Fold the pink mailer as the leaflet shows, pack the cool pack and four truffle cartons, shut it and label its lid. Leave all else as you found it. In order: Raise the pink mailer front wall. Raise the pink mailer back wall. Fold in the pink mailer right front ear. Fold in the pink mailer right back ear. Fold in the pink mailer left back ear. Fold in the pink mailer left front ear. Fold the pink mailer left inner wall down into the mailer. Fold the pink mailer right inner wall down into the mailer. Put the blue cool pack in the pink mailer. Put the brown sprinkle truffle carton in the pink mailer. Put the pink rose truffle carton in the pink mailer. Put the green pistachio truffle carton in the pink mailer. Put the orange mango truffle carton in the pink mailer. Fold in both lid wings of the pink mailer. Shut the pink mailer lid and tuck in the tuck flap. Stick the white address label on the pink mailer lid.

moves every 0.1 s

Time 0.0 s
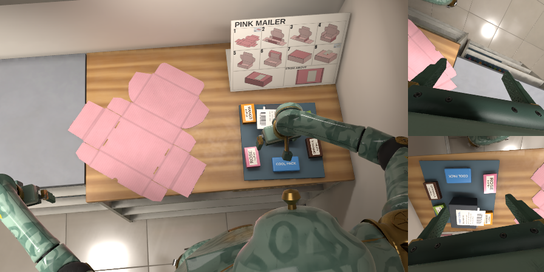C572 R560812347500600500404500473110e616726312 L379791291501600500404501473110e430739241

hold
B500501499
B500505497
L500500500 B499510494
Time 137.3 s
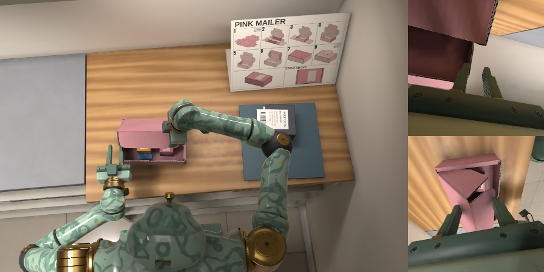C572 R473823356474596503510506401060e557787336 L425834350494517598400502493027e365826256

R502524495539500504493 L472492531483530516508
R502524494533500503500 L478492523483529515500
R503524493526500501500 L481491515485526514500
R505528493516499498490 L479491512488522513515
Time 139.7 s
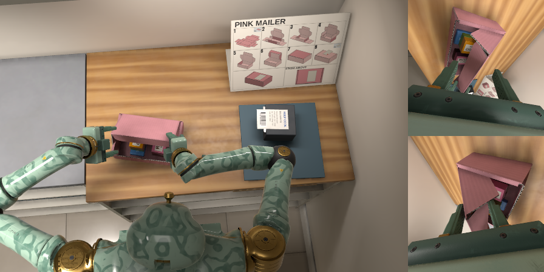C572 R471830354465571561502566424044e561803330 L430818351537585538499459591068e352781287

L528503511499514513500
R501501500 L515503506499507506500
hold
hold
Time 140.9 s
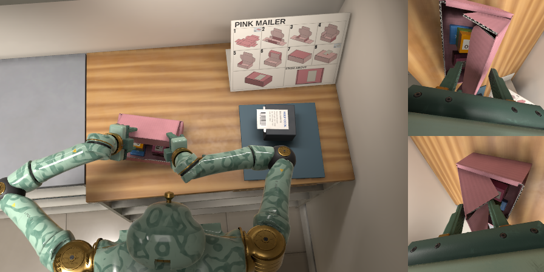C572 R472830354465571561502565424044e562803330 L442828355530586540511455589053e361787299

L501506503503500500500
hold
L500501500
hold
hold
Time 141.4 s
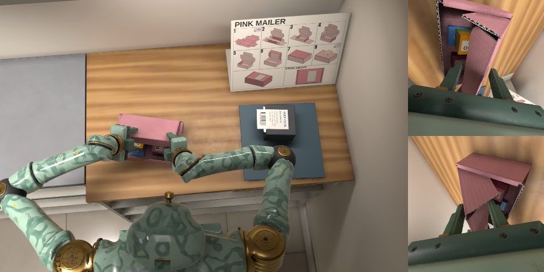C572 R472830354465571561502565424044e562803330 L442829355530585542511453588053e361788299

R501501500500500500512
hold
hold
R500500500500501499497
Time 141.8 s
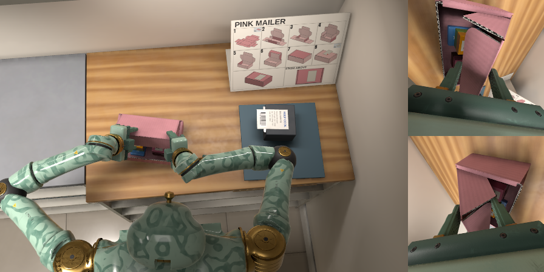C572 R472831354465571561502565424056e562803330 L442829355530585542511453588053e361788299

hold
R500500500500500500500
R499499500
R499496497
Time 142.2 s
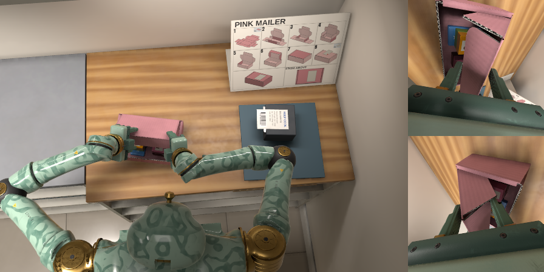C572 R472831354466571561502565424054e562803330 L442829355530585542511453588053e361788299

R499492493
R499486487499500500500
R502479482497501499500
R514471480492505497500
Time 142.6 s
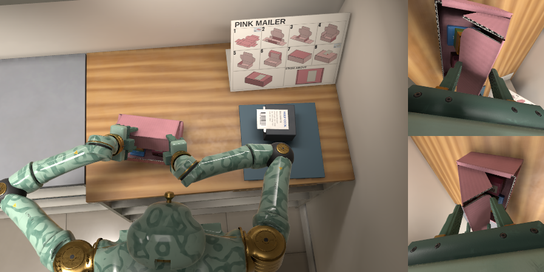C572 R473824348467574559502563422054e560800332 L442829355530585542511453588054e361788299

R528468482487509495490
R543474492482512493500
R552482503479513492478
R546488507482511494500
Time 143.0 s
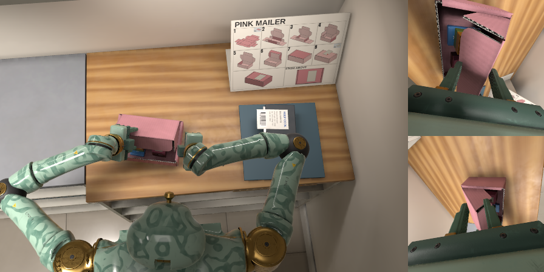C572 R490814346483589543492542410030e567784334 L442829355530585542511453588054e361788299

R532492505487508496500
R517496503
R506498501497502499500
R501500500
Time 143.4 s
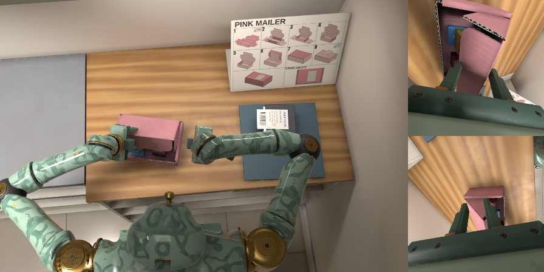C572 R496813347487593535488534407030e574779332 L442829355530585542511453588054e361788299

hold
L500501500501500500500
L500504498505500499500
L500509497510500498497
